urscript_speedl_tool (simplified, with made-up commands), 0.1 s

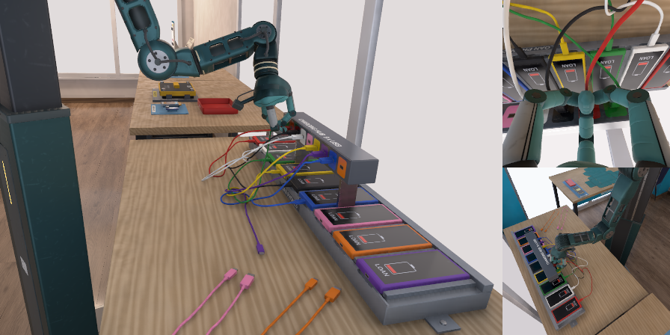R 103 270 978, 40 90 15, 29 -28 92, 17, tips 0 -12 136, 15 8 137, 19 -11 117. Base. Camera 412, 2 36 93, 100 -4 0

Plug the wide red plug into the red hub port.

speedl(in_tool([0.000, 0.000, 0.000, 0.00, 0.00, 0.00]), a=5)
rq_move(224)
set_thumb([0.000, 0.000, 0.000])
set_index([0.000, 0.000, 0.000])
set_middle([0.000, 0.000, 0.000])
set_base([0.000, 0.000, 0.00])
